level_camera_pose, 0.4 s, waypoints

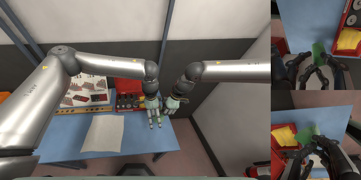R 183 506 309, -17 99 -1, 8 0 -100, 0, tips 0 -8 146, 23 -1 145, 0 9 149, -23 -4 144. L 102 497 304, 17 99 1, -8 0 100, 23, tips 0 21 145, 23 -102 130, 0 -20 146, -23 -102 129. Base. Head 0 45. Camera 668, 0 71 70, 100 0 0
R546627327483599499508500400000t500500500i500500500m500500500r500500500 L526624326517599501492500600023t500500500i500500500m500500500r500500500 B500500500 E500500

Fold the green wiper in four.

R547626327t500511495m500489496 L525624326517599501492500600023i500501501r500501501 B500499500
